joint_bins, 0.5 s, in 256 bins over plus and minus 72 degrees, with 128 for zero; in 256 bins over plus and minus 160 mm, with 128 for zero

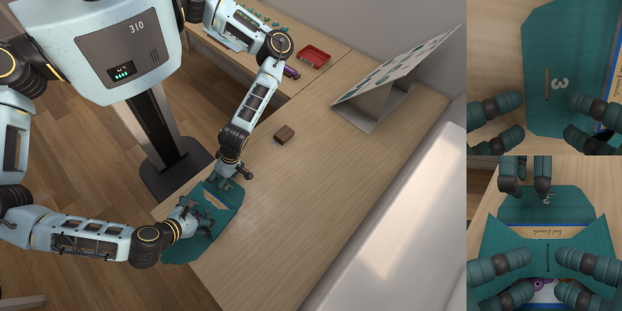R joints 58 45 -80 85 114 -58 12, 465 -85 38, -13 69 -71, 98 18 0, 18, tips 19 -17 109, 19 17 109, -19 17 109, -19 -17 109. L joints 66 32 -93 100 -109 67 -11, 421 39 4, 0 -21 -98, 17 -96 20, 35, tips 19 26 110, 19 -26 110, -19 -26 110, -19 26 110. Torso joints 664. Base. Camera 658 -131 694, -37 33 -87, 66 75 0

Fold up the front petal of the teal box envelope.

125 125 128 123 128 130 125 40 128 128 128 128 128 128 128 128 128 128 128 128 126 126 127 124 127 126 126 81 128 128 128 128 128 128 128 128 128 128 128 128 128 128 128 128
